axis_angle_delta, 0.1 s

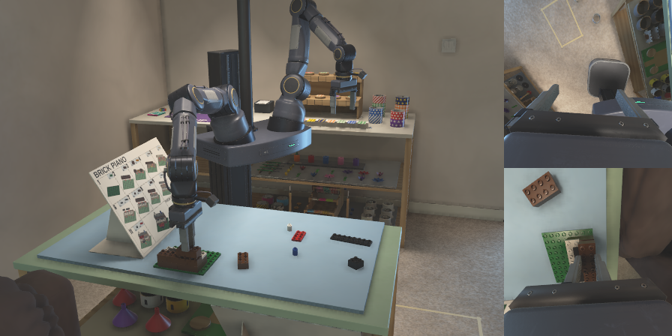R 478 -648 96, 0 0 -100, 50 -87 0, 25. L 272 264 317, 0 0 -100, 0 -100 0, 110. Base. Camera 1549 -1301 719, -73 61 -31, 65 76 -3

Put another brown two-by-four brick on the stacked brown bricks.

right position: 0.1 0.0 -0.4; gripper: 1.4
base: 0.0 0.0 0.0
